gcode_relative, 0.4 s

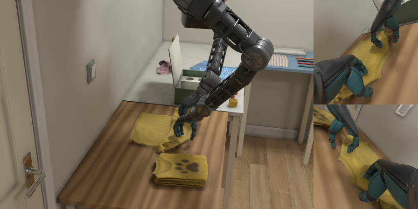R 26 -75 36, 0 0 -100, 89 46 0, 46, tips 15 17 124, 21 77 125, 4 77 125, -12 78 121. L 30 94 36, 0 -1 -100, -83 56 0, 45, tips 15 -17 124, 21 -77 125, 4 -77 125, -13 -77 121. Base. Camera -73 1683 965, 14 -89 -44, -99 -16 2

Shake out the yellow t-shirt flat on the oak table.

T1 G91 G1 X-1.5 Y0.5 Z-7.3 A0.0 B0.0 C0.0 S46.2
T2 G91 G1 X-2.3 Y-1.5 Z-7.3 A0.0 B0.0 C0.0 S45.3
